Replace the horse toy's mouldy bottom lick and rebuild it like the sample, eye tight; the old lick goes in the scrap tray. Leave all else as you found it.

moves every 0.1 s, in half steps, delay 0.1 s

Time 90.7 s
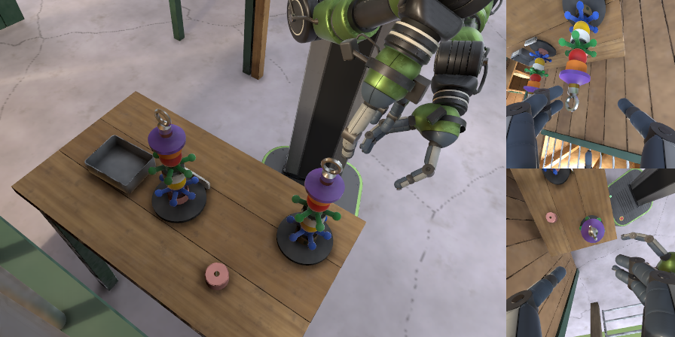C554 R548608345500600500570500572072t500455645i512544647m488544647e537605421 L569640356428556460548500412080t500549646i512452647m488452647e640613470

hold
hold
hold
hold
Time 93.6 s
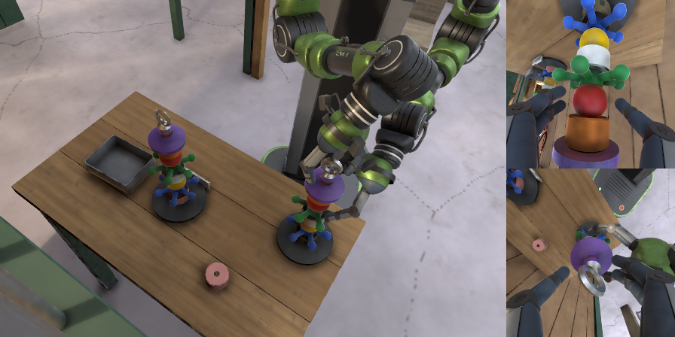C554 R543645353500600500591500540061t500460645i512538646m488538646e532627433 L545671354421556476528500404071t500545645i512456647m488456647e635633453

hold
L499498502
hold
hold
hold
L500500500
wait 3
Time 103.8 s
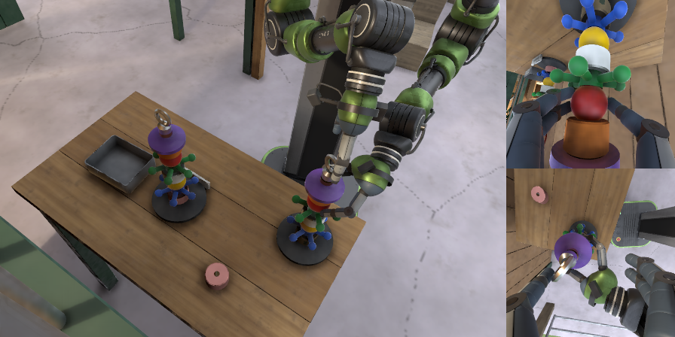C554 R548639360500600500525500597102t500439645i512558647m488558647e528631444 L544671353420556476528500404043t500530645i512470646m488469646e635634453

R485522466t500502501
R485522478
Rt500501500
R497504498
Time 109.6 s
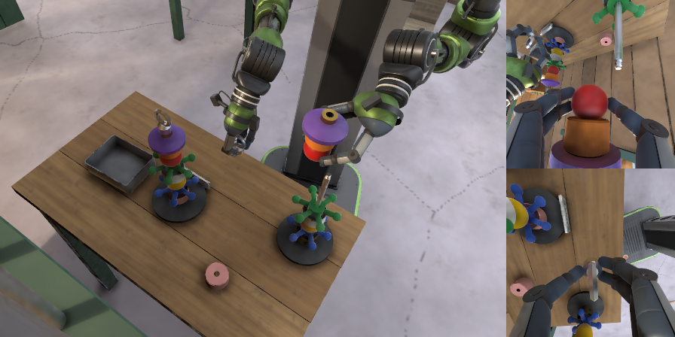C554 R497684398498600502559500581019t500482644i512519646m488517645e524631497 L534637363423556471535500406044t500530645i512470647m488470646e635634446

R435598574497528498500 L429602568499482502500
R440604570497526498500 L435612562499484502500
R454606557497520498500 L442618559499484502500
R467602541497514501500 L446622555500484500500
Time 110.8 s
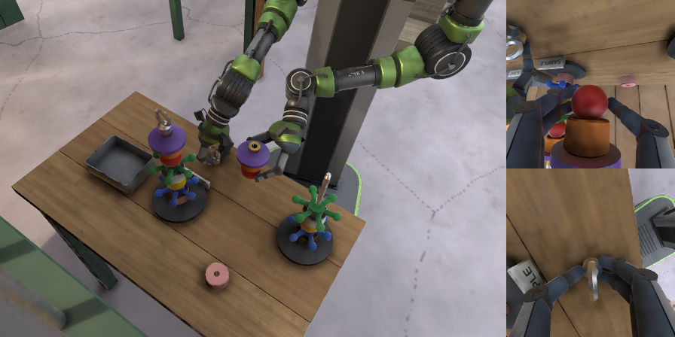C554 R483716414500600500573500568019t500482644i512519646m488517645e532630498 L508693388432555452557500418044t500530645i512470647m488470646e617635437

L490604517503496499500
L497580510
L500550504
L503526502
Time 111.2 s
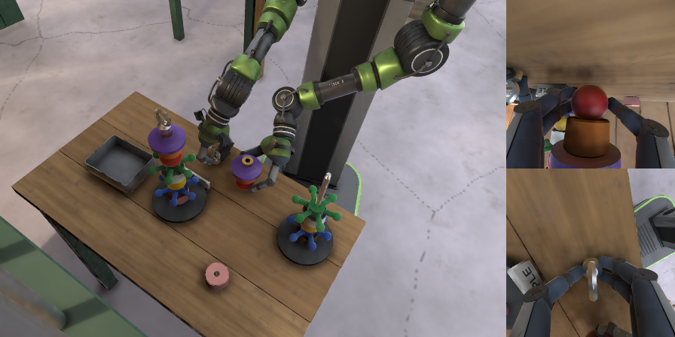C554 R483716414500600500573500568019t500482644i512519646m488517645e532630498 L505712391433556450560500420044t500530645i512470647m488470646e602633437

L503508502500500500500
hold
L502498501
hold
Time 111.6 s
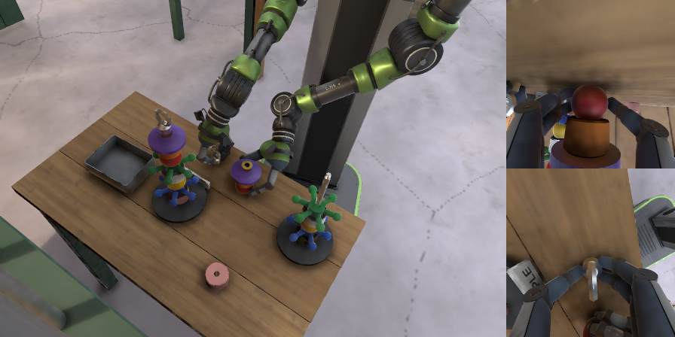C554 R483716414500600500573500568019t500482644i512519646m488517645e532630498 L505714391433556450560500420044t500530645i512470647m488470646e601633437

hold
hold
hold
hold
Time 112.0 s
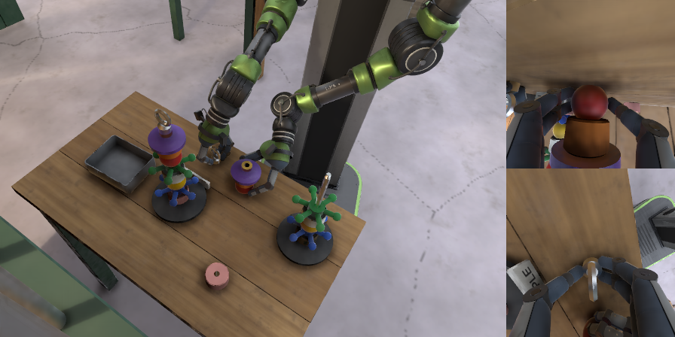C554 R483716414500600500573500568019t500482644i512519646m488517645e532630498 L505715391433556450560500420044t500530645i512470647m488470646e601633437

hold
Rt500505498i500494498m500496499 L503500499t500492498i500506499m500506499
Rt500501500i500499500m500499500 Lt500499500i500501500m500501500
Rt500499500i500501500m500502500 Lt500502500i500499500m500499500
Rt500498500i500503500m500503500 Lt500503500i500497500m500498500
Rt500497500i500504500m500504500 Lt500504500i500496500m500496500
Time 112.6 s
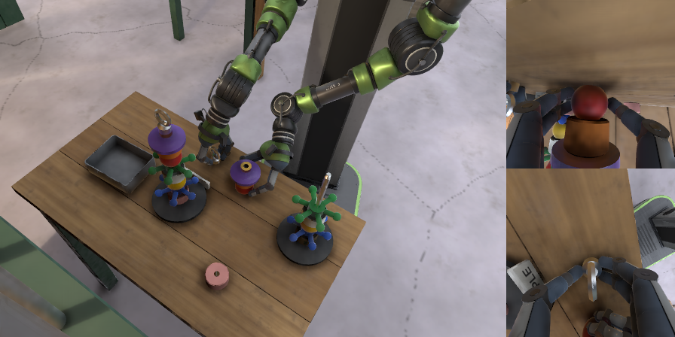C554 R483716414500600500573500568022t500480645i512520646m488519646e532630498 L505715391433556450560500420048t500532645i512468647m488468647e601632437

R502492501t500491500i500508500m500509500 L505496503t500508500i500492500m500492500
R502462501t500483500i500516500m500517500 L522482517t500515500i500485500m500485500
R502428501t500483501i500516501m500517501 L544466532t500521500i500479500m500479500
R502410501t500488500i500511500 L564452541500498500500t500525500i500476500m500477500
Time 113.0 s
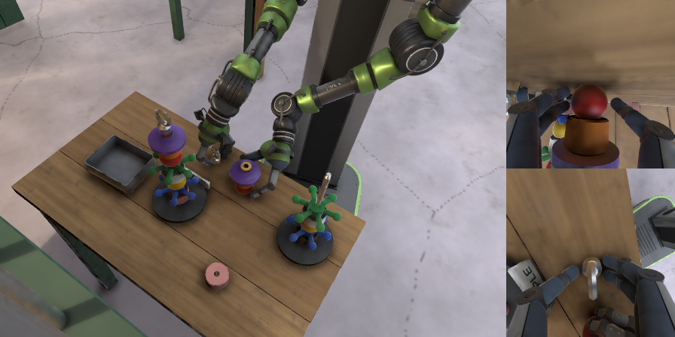C554 R483714414500600500573500568046t500468645i512532646m488531646e533629499 L506713392433556450560500420070t500544646i512457647m488457647e606634437

R504414500t500494500 L578444537500496500500t500526500i500474499m500473499
R503438502 L591444517499490502500t500516501i500484500
R502464501 L602446491499482502500t500509500i500489499m500490499
R500484500m500501500 L607452461499474502500t500504499m500497500
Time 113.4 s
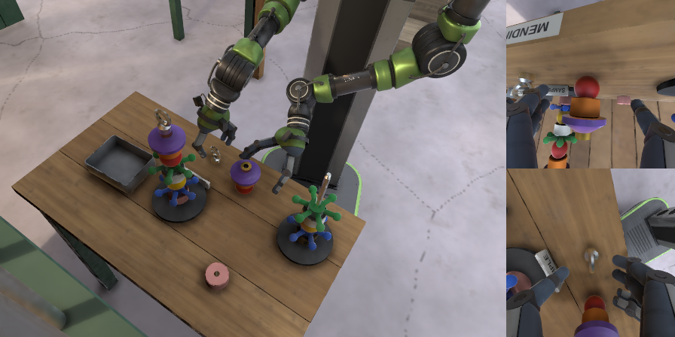C554 R483701414500600500573500568063t500459645i512539646m488539647e534628502 L519705397435556448562500422126t500572646i512429647m488427646e624635438

L605456440499468502500
L600462425500464500500
L594466415500460500500
R500498500 L586470409500458500500
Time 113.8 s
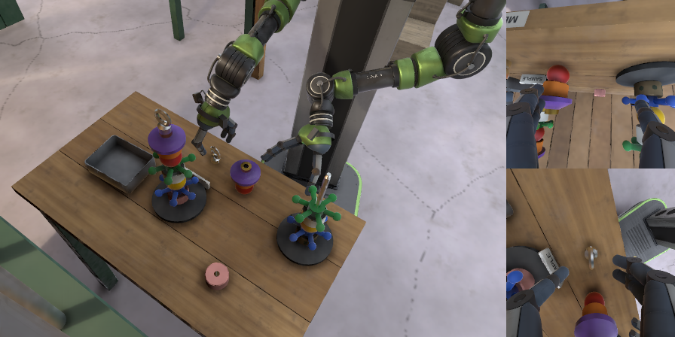C554 R483700414500600500573500568063t500459645i512540646m488539647e534628502 L536698387445556438575501434126t500575645i512425646m488426647e634635439

L580472407498458499500
L566478420498464499500
L550482436498472499500
L532488460500482500500
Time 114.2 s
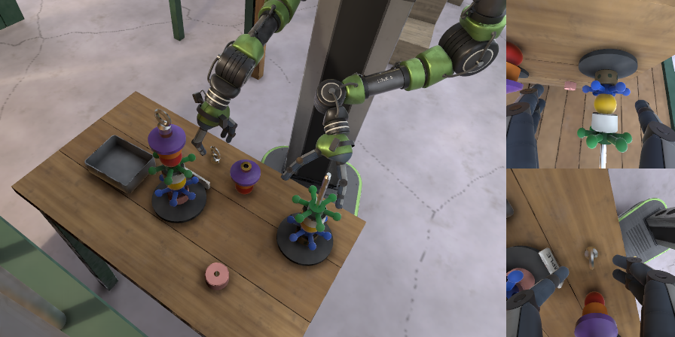C554 R483700414500600500573500568063t500459645i512540646m488539647e534628502 L549694373459556428587500451126t500575645i512425647m488426647e635635441

L517492478
L508496491500494500500
hold
hold
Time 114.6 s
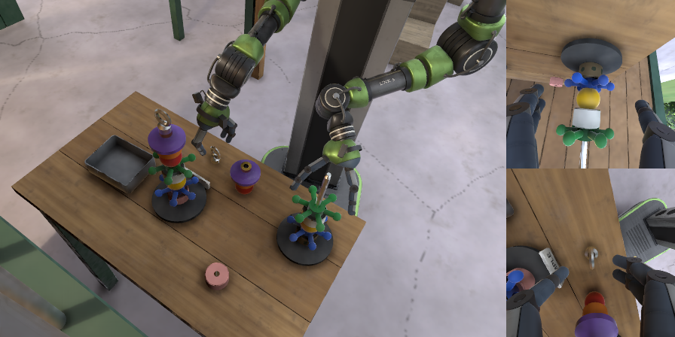C554 R483700414500600500573500568063t500459645i512540646m488539647e534628502 L552693368464556426590501457126t500575645i512425647m488426647e634635441

hold
hold
L490514481
L480530459
L469546437
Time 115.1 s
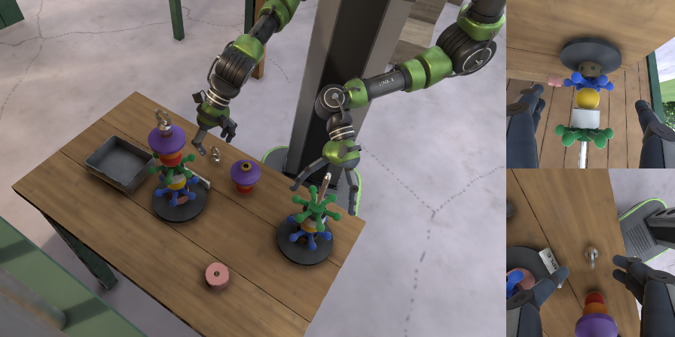C554 R483700414500600500573500568063t500459645i512540646m488539647e534628502 L551694367464556425590500457126t500575645i512425647m488426647e632635441

L464552429
L467550433
L472542443500498500500
L484526463
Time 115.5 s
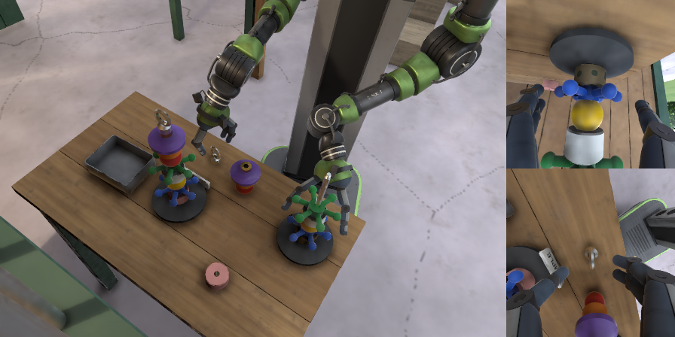C554 R483700414500600500573500568063t500459645i512540646m488539647e534628502 L545702356464556425590500457126t500575645i512425647m488426647e620635436

hold
hold
L502500501
hold
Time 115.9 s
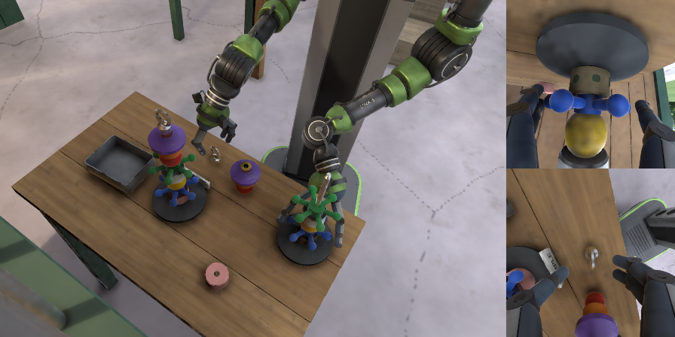C554 R483700414500600500573500568063t500459645i512540646m488539647e534628502 L544704352465556425591500458126t500575645i512425647m488426647e618635435

hold
R502498501t500492500i500508500m500508500 Lt500491500i500509500m500509500
Rt500483500i500517500m500517500 Lt500487500i500513500m500512500
Rt500479500i500521500m500521500 Lt500488500i500511500m500511500
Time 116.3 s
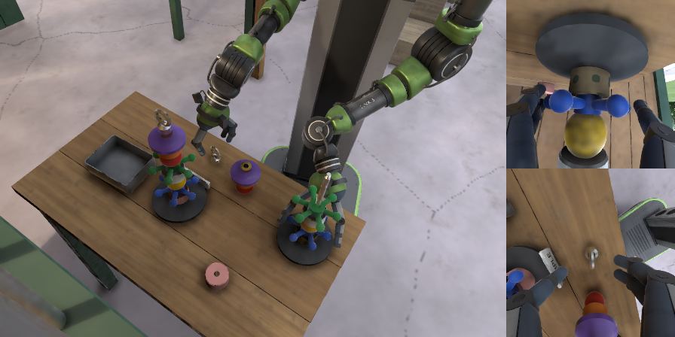C554 R483700414500600500573500568078t500452645i512547647m488547647e534628502 L544704352465556425591500458116t500567646i512434647m488434647e618635435

R502498501 Lt500489500i500511500m500511500
Lt500497501i500502501m500501501
R504496498498500499500 Lt500488502i500508502m500507502
R520486481494500494500 Lt500477502i500516502m500515502
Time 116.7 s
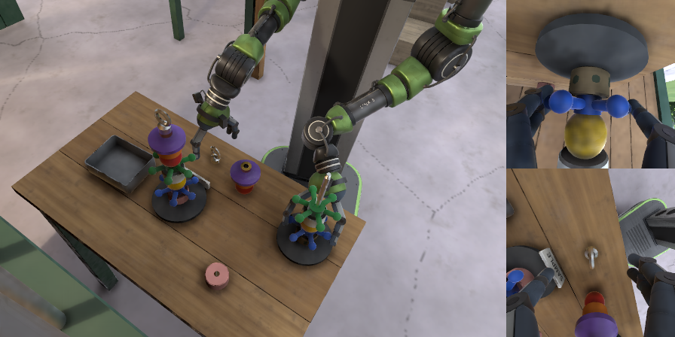C554 R483700414500600500573500568107t500437645i512562647m488562647e534628502 L544704352465556425591500458105t500561646i512438647m488439647e618635435

R540476458490500490500 L502494501t500474501i500520502m500519502
R561464436484498484500 L500466500t500474500i500522501m500521501
R574456422480494482500 L499428502
R583454414478490478500 L499390502i500522501
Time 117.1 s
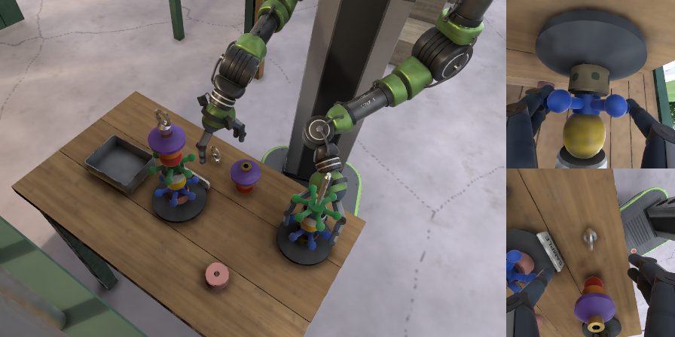C554 R491695405507600493573500569108t500437645i512562647m488562647e530629501 L544701352465556425591500458100t500558646i512440647m488442647e619635436

R587456411476488477500 L501366503m500518501
R589464408477486476500 L502354504
R590472406477484476500 L501350503
R589486403479484477500 L501350503
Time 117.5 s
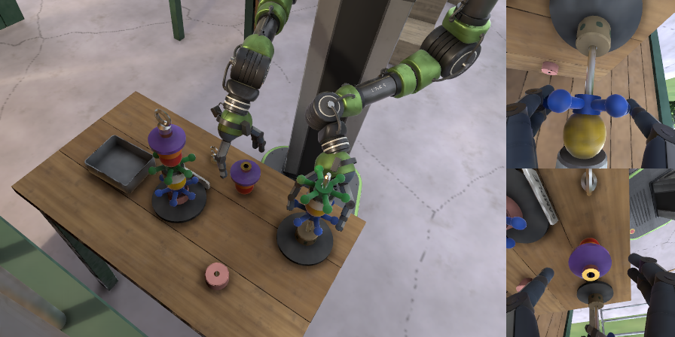C554 R505689390520596482568500574108t500437645i512562647m488562647e524631497 L544679352465556425591500458100t500559646i512440647m488443647e625635438

R591496404481486478500 L501350503
R591508404482488479500 L501350503
R594516406484492479500 L501352503
R595522409487494483500 L501364503
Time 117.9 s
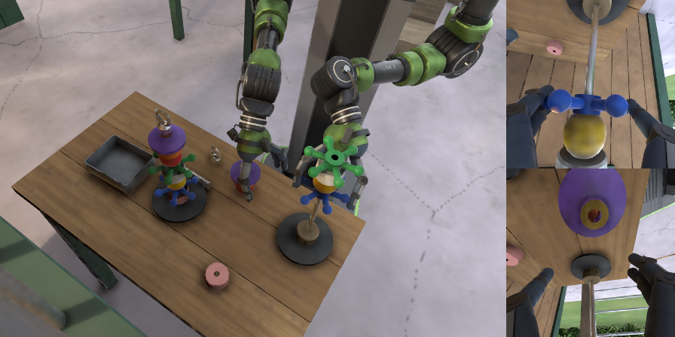C554 R520690374533591474562500578108t500437645i512562647m488562647e520634488 L544655352465556425591500458100t500559646i512440647m488443647e625635438

R595524413491498488500 L507378504
R580520428 L526406508500504500500
R564514444496500495500 L550434510500510500500
R539508467 L580476513500518500500
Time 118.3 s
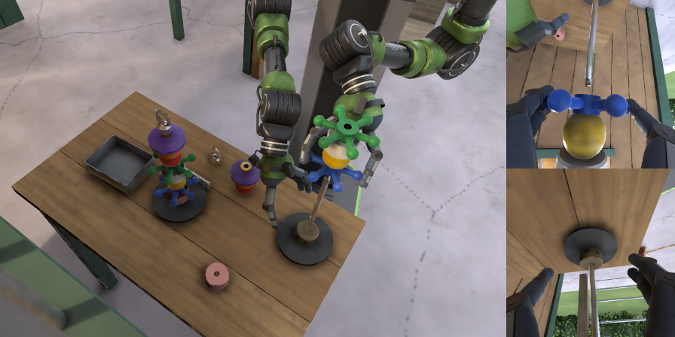C554 R533693361538588471561500579108t500437645i512562647m488562647e518635477 L547639353463557426590500456100t500558646i512440647m488443647e625635438

R523504483 L601512516497526501500
R512500495 L611552519497530501500
L607576522497532501500
L586580519500526500500
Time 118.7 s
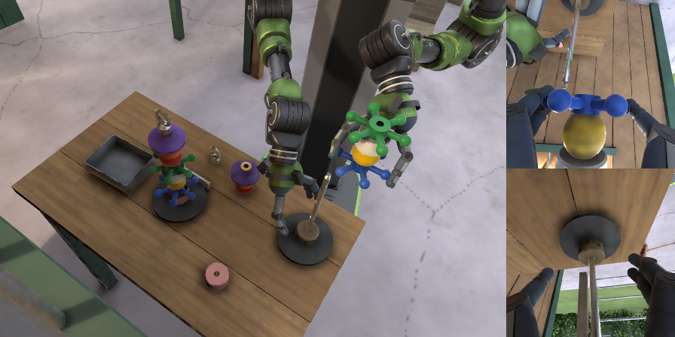C554 R537694358538588470561500579108t500437645i512562647m488562647e518635474 L563644355453556432582500443100t500558646i512440647m488443647e643632452

L563568515500520500500
L535544511500512500500
L519524506500508500500
L509510505
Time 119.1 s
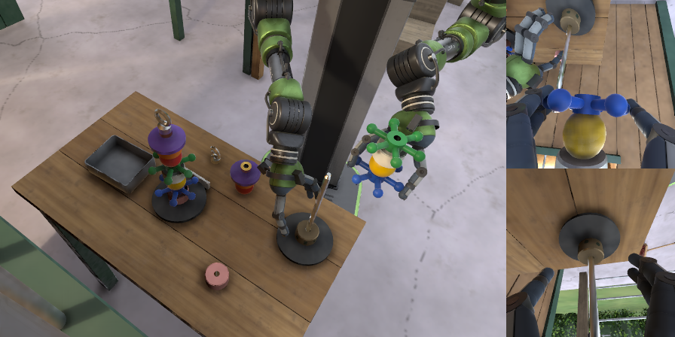C554 R537694358538587470561500579108t500437645i512562647m488562647e518635474 L571653357446556437576500435100t500558646i512440647m488443647e650628462

hold
hold
hold
hold
hold
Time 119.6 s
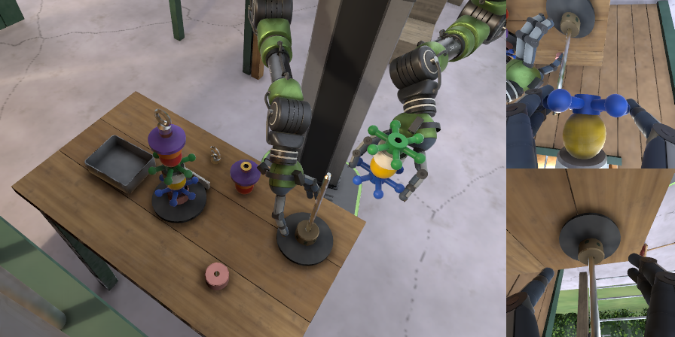C554 R536694358538587470561500579108t500437645i512562647m488562647e518635474 L571654357446556437576500435100t500558646i512440647m488443647e650628463

hold
R499498502 L498496503
R498498503
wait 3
R510526494t500505500i500496500m500497500
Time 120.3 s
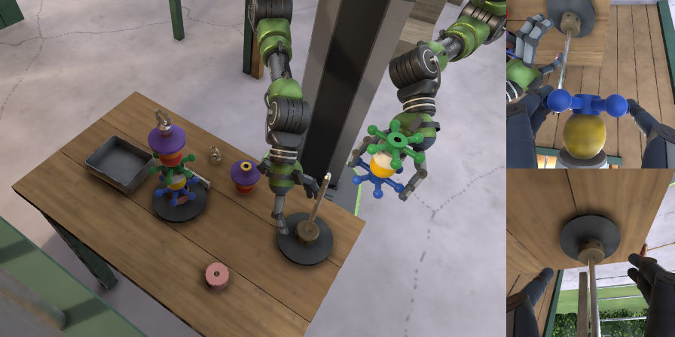C554 R536694359538587470561500579108t500437645i512562647m488562647e518635475 L571653357446556437576500435100t500558646i512440647m488443647e650628463

R520552486t500512500i500488500m500489500
R529572477t500512500i500488500m500489500
R530574476t500512500i500488500m500489500 L501498503
R527562481t500512500i500488500m500489500
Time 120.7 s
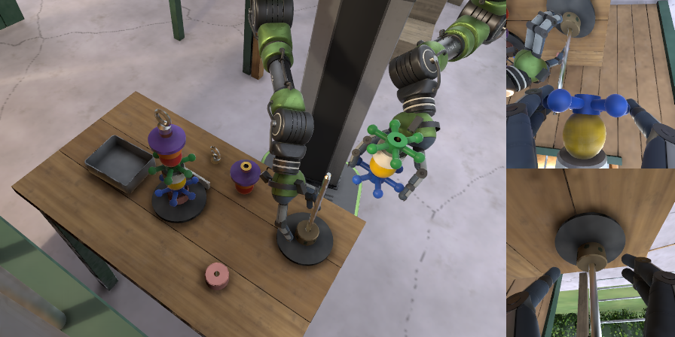C554 R540703355538588470561500579083t500450645i512549647m488551647e518635469 L571653357446556437576500435100t500558646i512440647m488443647e650628463

R519544488t500512500i500488500m500489500
R512524495t500512500i500488500m500488500
Rt500512500i500488500m500488500
Rt500505500i500495500m500489500
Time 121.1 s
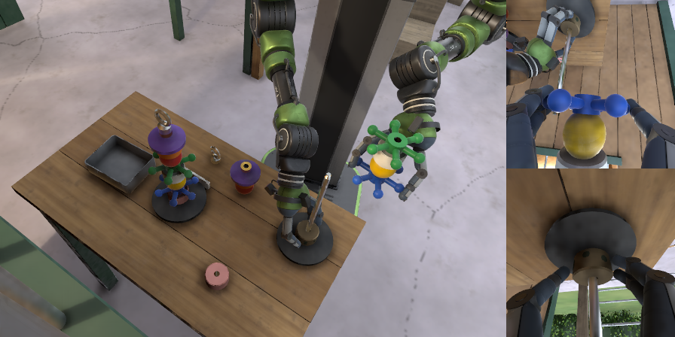C554 R542709354538587470561500579054t500465645i512535647m488537647e519635466 L571653357446556437576500435100t500558646i512440647m488443647e650628463

R499498502t500505500i500495500m500495500
Rt500503500i500498500m500499500
R499492502t500508498i500494499m500495499
R499462502t500513497i500490498m500491498
R499426502t500514497i500489498m500489498
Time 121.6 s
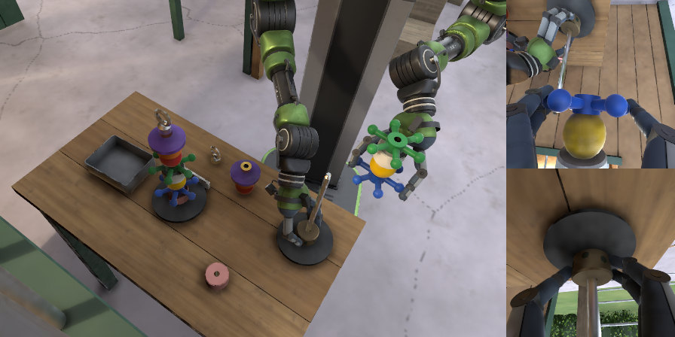C554 R542709354538588470561500579050t500467645i512534647m488534647e519635466 L571654357446556437576500435100t500558646i512440647m488443647e650628463

R499388502i500488498m500488498
R501364503t500513497
R502352501
R501348503m500489498
